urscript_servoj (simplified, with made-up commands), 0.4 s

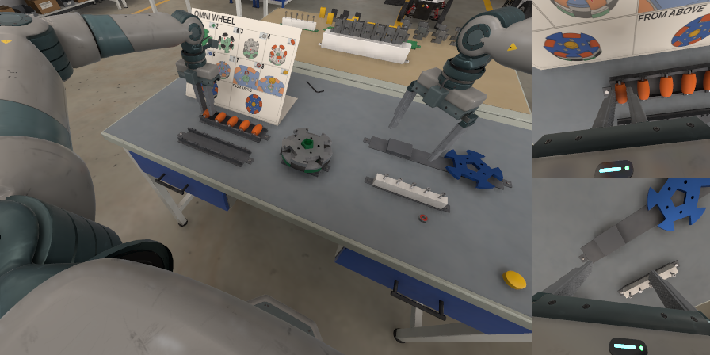R joints 100 23 -101 78 -80 85 -87, 703 -123 106, 0 0 -100, -63 -78 0, 128. L joints 99 62 -108 82 96 -81 19, 629 527 37, 0 0 -100, 0 -100 0, 25. Torso joints 607. Base. Camera 123 35 524, 54 27 -80, 45 -89 0
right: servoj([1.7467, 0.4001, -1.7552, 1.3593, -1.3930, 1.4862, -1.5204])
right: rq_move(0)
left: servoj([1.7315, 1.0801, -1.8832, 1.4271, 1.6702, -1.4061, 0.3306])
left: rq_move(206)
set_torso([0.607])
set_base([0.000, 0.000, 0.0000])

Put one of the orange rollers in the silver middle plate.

right: servoj([1.7089, 0.5145, -1.7809, 1.1795, -1.4120, 1.4816, -1.9252])
left: servoj([1.8079, 1.0438, -1.8686, 1.5374, 1.6410, -1.5038, 0.5142])
left: rq_move(255)
set_base([0.000, 0.000, -0.0003])
